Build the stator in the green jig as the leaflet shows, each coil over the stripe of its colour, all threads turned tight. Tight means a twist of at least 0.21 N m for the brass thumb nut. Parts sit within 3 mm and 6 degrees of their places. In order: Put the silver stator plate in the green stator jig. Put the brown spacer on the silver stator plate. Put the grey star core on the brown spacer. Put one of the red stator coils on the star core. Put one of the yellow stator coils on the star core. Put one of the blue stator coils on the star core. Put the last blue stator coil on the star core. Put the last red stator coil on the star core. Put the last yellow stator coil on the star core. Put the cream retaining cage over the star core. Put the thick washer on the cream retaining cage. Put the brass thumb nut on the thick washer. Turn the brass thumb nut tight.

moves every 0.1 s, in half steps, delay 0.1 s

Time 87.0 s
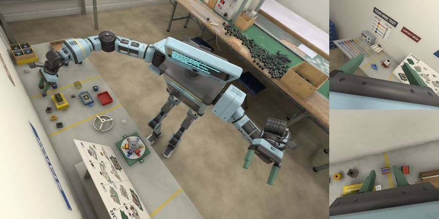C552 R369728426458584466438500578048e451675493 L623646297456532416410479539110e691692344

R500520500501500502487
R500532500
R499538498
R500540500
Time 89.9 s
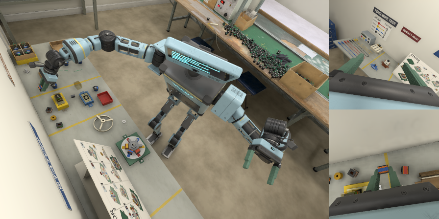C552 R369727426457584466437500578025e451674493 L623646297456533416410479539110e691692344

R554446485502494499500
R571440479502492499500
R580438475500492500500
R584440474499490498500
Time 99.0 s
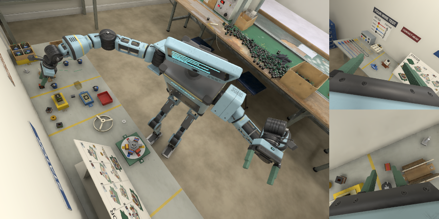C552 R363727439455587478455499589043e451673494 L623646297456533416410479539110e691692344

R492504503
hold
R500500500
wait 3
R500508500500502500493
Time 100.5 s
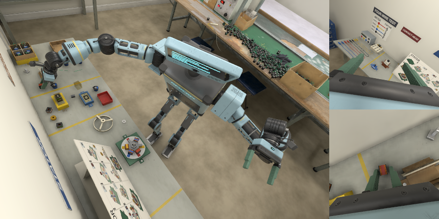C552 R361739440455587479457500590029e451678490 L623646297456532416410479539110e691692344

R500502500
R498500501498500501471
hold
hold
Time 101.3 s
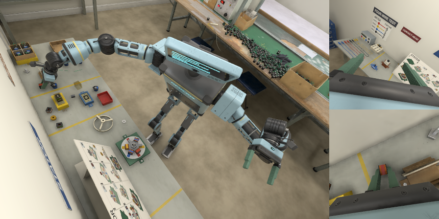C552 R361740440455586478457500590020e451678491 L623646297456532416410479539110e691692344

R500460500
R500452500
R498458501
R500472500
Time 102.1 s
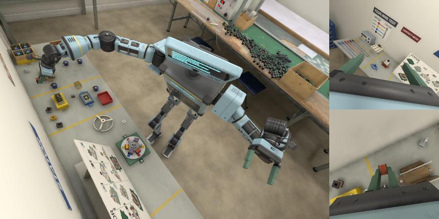C552 R361728440455586478457500590020e451674492 L623646297456532416410479539110e691692344

R509492497500504500500
R523484494500508500500
R545472488502514499500
R564462483502522499500
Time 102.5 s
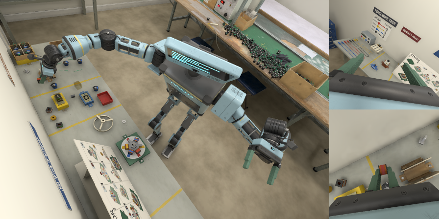C552 R364726439454586480461500592020e452673494 L623646297456532416410479539110e691692344

R579458478500526500500
R591460476500530500500
R597466474500532500500e506482511
R598474471501534497500
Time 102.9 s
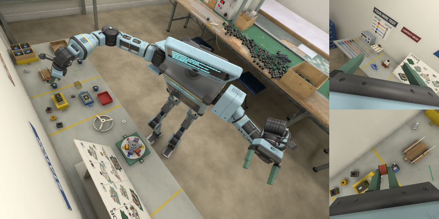C552 R383717434450586490481500598020e453670502 L623646297456532416410479539110e691692344

R602486470501534497500
R604498469501534497500
R602510470501532497500
R601518468501532497500e493490456
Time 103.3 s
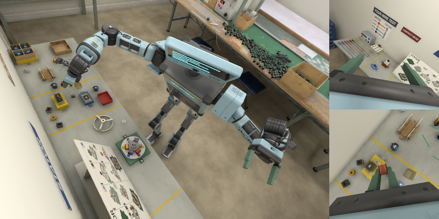C552 R405714427450586503506500600020e453668500 L623646297456532416410479539110e691692344

R599526467501534497500e491490446
R599530467499534498500e492492443
R596536465499532498500
R594540466502532499500
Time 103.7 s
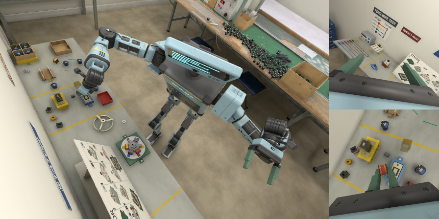C552 R426720419453587515531500595020e451666490 L623646297456532416410479539110e691692344

R590546466502530499500
R580550467500528500500
R565550474500524500500
R547548483499516498500
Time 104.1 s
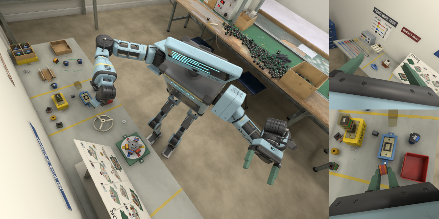C552 R445730412457586526551499586020e451669473 L623646297456533416410479539110e691692344

R524540491499508498500e503514473
R508532497e501506491
R499522498
R499516498
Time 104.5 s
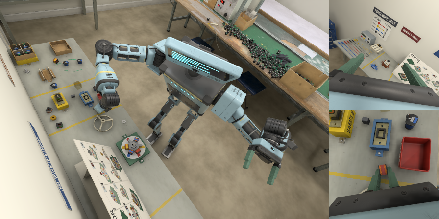C552 R449738410459587528555499583020e451672467 L623646297456532416410479539110e691692344

R500512500500500500500
hold
hold
R500502500500500500510
hold
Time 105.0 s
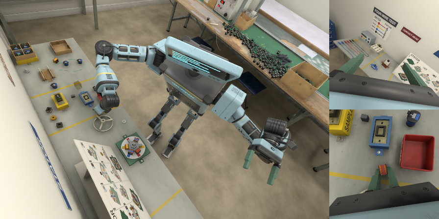C552 R449740410459587528556499583020e451673466 L623646297456532416410479539110e691692344

hold
hold
R500498500
R501488502
R501478502
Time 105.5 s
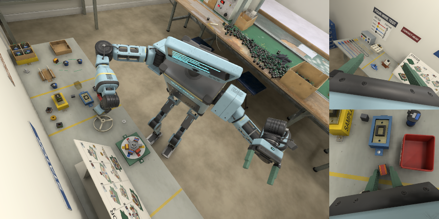C552 R449740410459587528556499583030e451673466 L623646297456532416410479539110e691692344

R500468500500492500500
R500464500500482500500
R499474503500468500500
R499488503499458498500
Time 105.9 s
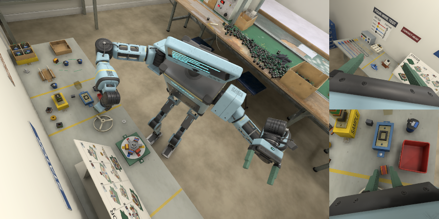C552 R449734410457587525550500587030e451671468 L623646297456532416410479539110e691692344

R499494503499454498500
R499494503499452498500
R500496500499450498500e498494547
R500496500500452500500
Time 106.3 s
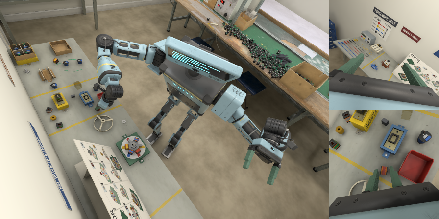C552 R449732411452587509517500598030e450670477 L623646297456532416410479539110e691692344

R501494502500452500500
R501494502499452498500
R498496501499452498500
R498496501499452498506
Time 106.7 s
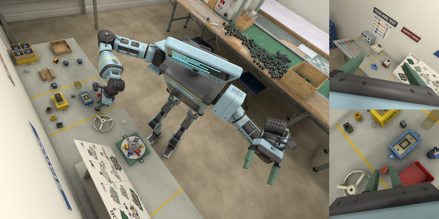C552 R449730411453588491480500598030e451670488 L623646297456532416410479539110e691692344

R500496500500450500500e508500550
R500496500500452500507
R500496500501452497500
R501496502501454497505
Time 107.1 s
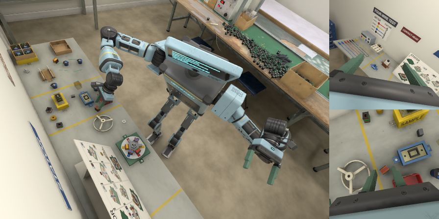C552 R449730411458588476449500586041e453670499 L623646297456532416410479539110e691692344

R500496500500460500500
R500498500500466500503
R500500500500474500500
R500500500500482500500
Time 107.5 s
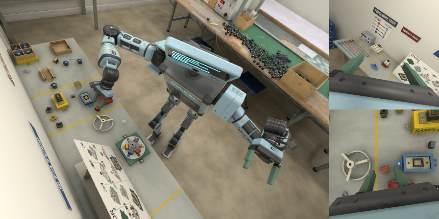C552 R449729411470588464422500563050e455672507 L623646297456532416410479539110e691692344

R500498500500488500500
R500500500500494500500
R500500500
hold
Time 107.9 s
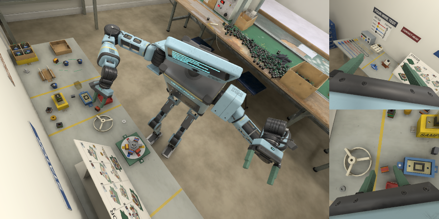C552 R449729411474588461417500555050e456672509 L623646297456532416410479539110e691692344

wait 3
R500510500500500500492
R500520500500500500486
R500532500
R499538498
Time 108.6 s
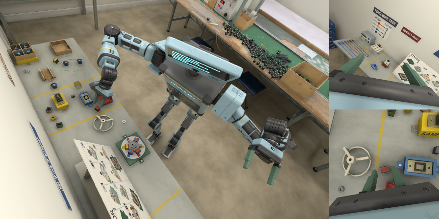C552 R449731411474588461417500555035e455673509 L623646297456532416410479539110e691692344

R500538500
R500532500
R500520500e498500494
R500510500e499494496
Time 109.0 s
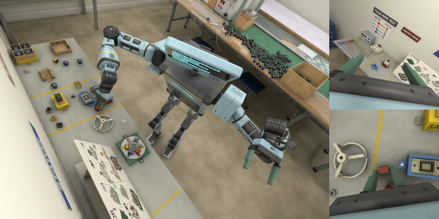C552 R449739411474588461417500555036e455675507 L623646297456532416410479539110e691692344

hold
hold
hold
R500500500502500499465
hold
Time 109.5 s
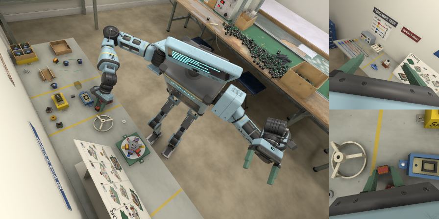C552 R449740411474588461417500555036e455674507 L623646297456532416410479539110e691692344

hold
hold
R500494500
R500482500
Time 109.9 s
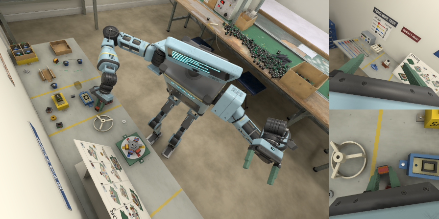C552 R449740411474589462417500555025e455674507 L623646297456532416410479539110e691692344

R500468500
R501456502
R501454502
R500464500
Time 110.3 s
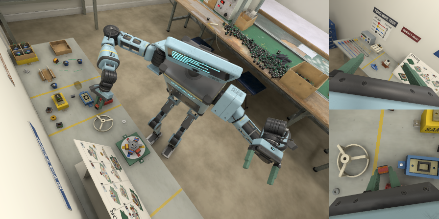C552 R449734411474589461417500555025e455673508 L623646297456532416410479539110e691692344

R499478498
R499490498
hold
hold
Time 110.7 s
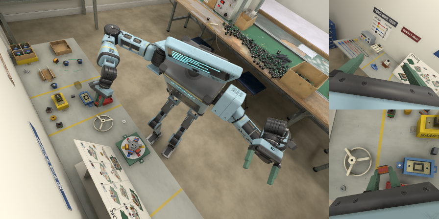C552 R449728411474589462417500555025e455672508 L623646297456532416410479539110e691692344

R503490497500496500500
R510480492500492500500
R524474479500482500500
R540474464500470500500
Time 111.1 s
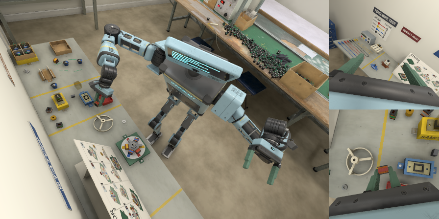C552 R450727410475589461415500553025e455671508 L623646297456532416410479539110e691692344

R555478452500460500500e491482463
R563482443497454499500e489482453
R566486440499452498500e489484445
R567488440500452500500e490482436
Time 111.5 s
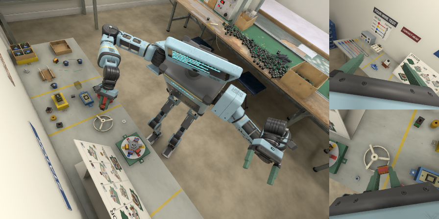C552 R461721400487588455404500527025e453668500 L623646297456533416410479539110e691692344

R571492438500452500500e491482433
R571494436500452500500e493486428
R569500437500454500500e497490422
R569506439499452498500
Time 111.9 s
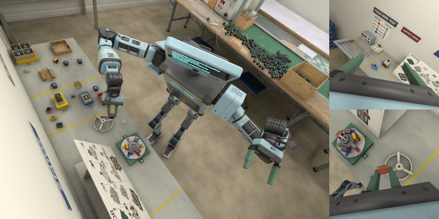C552 R476719386504589454401500490025e451664485 L623646297456532416410479539110e691692344

R567514440499452498500
R562520442500456500500
R554522449498462501500
R543520459498468501500
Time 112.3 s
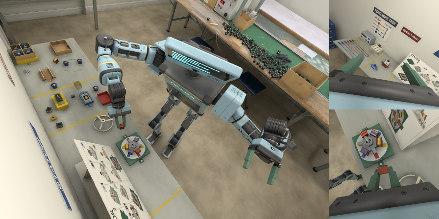C552 R491722372521589459410500456025e452665466 L623646297456533416410479539110e691692344

R532516471500474500500e511506454
R520512480499482498500
R512506487499490498500
R506502494500496500500
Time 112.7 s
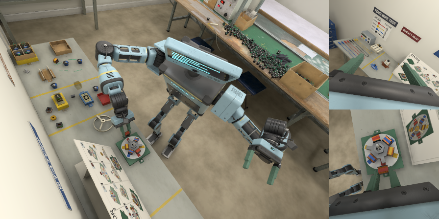C552 R498726365529589464421500439025e454667456 L623646297456533416410479539110e691692344

R502502499
hold
hold
hold
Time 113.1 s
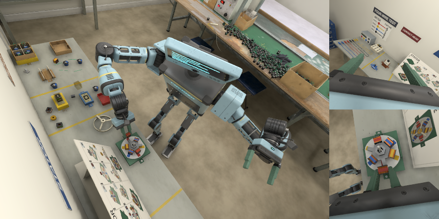C552 R499726364529589464422500437025e454668455 L623646297456532416410479539110e691692344

hold
R497510499498494501500
R494522496498490501500
R494532496500490500500
R497534497500494500500
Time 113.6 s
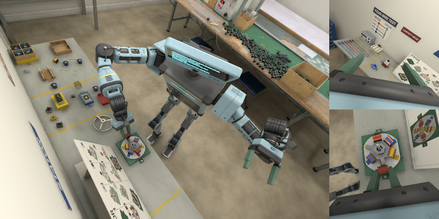C552 R498730364531588465425500433025e454669454 L623646297456532416410479539110e691692344

R500528500
R502514499
R505504496
R508500493
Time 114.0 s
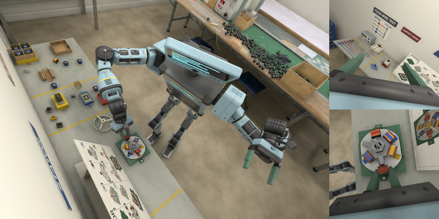C552 R498735364531588465427500432025e454673454 L623646297456532416410479539110e691692344

R510500488
R512500487
R515500488500504500500
R516498490500510500500
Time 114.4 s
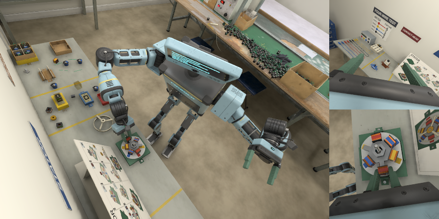C552 R501735361531589465426500432025e455673451 L623646297456532416410479539110e691692344

R512498493500512500500
R509500497500510500500
hold
R502500499500502500500
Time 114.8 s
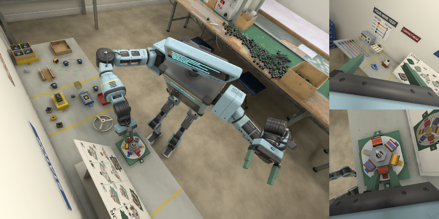C552 R503735360528589463421499438025e456672449 L623646297456532416410479539110e691692344

hold
hold
hold
R502500499500500500510
R502500499500500500504
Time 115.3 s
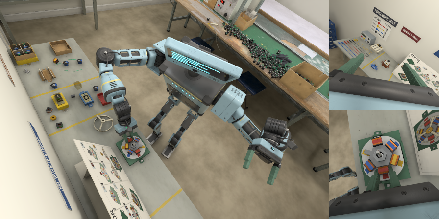C552 R503735360528589463421499439025e456672449 L623646297456532416410479539110e691692344

R500494500
R498484501e501484502
R493466505500502500500
R486448514500506500500
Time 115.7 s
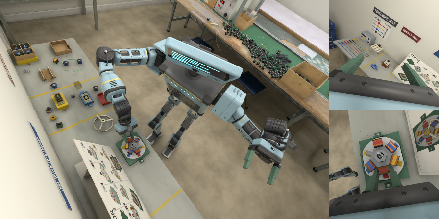C552 R503732360528589463421499439029e456670449 L623646297456532416410479539110e691692344

R467450533500516500500
R445460554497528499500
R431476569497534499500
R426488573500534500500e484494597
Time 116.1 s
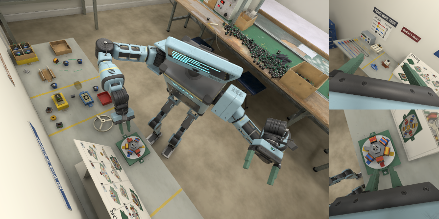C552 R496723367523588459414499449029e453665460 L623646297456532416410479539110e690692344

R426492571500534500500e492496594
R426494571500536500500e495504599
R426496573499536498500e502510599
R426496573500536500500e507514595
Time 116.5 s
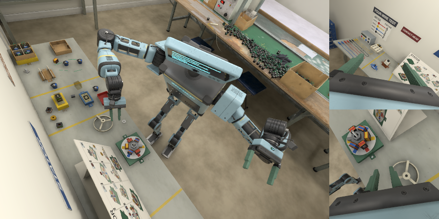C552 R478720385510588453403499477029e451665482 L623646297456532416410479539110e691692344

R426494571500536500500e513516589
R426492571500536500500e518514585
R426492571498536501500e523516581
R425490570498536501500
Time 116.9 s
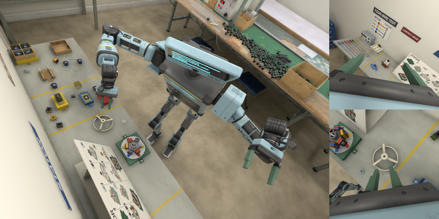C552 R462719402497587451400500505029e454668503 L623646297456532416410479539110e691692344

R425490570500536500500
R425490570500538500500
R424490572498538501500
R424488572498538501500
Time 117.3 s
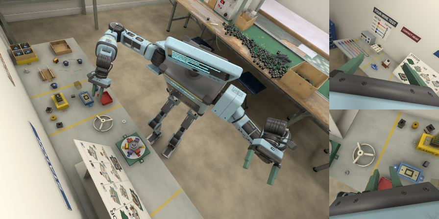C552 R445717418484587453406500533029e460672518 L623646297456532416410479539110e691692344

R425488570501538502500
R424488568501538502500
R424490568498538501500
R424494572498538501500e523516528
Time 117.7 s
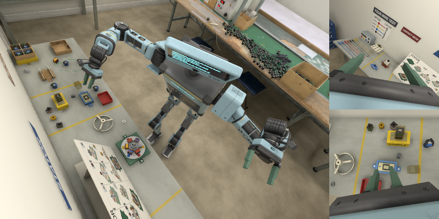C552 R429714433470586459419500559029e466676528 L623646297456532416410479539110e691692344

R424496572501538502503e518516521
R423498570501538502500e516514515
R425502570499538503503
R426508571499538503500
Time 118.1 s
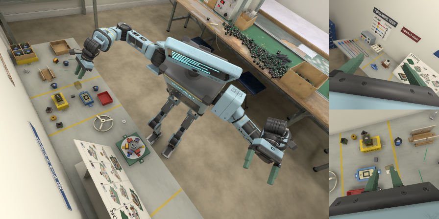C552 R412713450459586469440500580033e470679533 L623646297456532416410479539110e691692344

R428512571501536502503
R425512570501538502500
R425514570501538502503
R425516570499538503500
